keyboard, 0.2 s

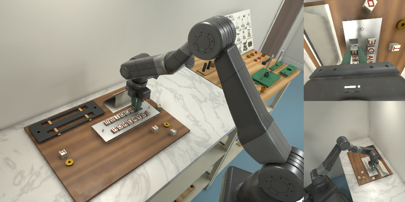R 28 716 828, 0 100 -1, 69 0 -72, 21. Base. Camera 1588, 9 63 77, 99 -14 0

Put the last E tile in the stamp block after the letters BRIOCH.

> d1 f6 x21
